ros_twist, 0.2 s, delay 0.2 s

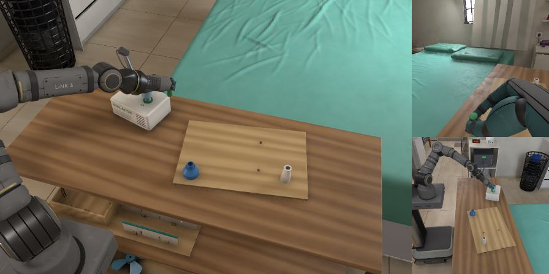R 590 -98 187, 72 5 -69, 8 -100 0, 1, tips 13 29 105, 13 49 106, 6 37 55. Base. Camera -204 -451 882, 65 20 -73, 28 -96 -1

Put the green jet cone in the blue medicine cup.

twist: {linear: {x: 0.048, y: 0.144, z: -0.004}, angular: {x: 0.02, y: 0.00, z: 0.07}}
gripper: {position: 0.000}
thumb: {thumb_x: 0.000, thumb_y: 0.000, thumb_z: 0.000}
index: {index_x: 0.000, index_y: 0.000, index_z: 0.000}
middle: {middle_x: 0.000, middle_y: 0.000, middle_z: 0.000}
cmd_vel: {linear: {x: 0.000, y: 0.000}, angular: {z: 0.00}}
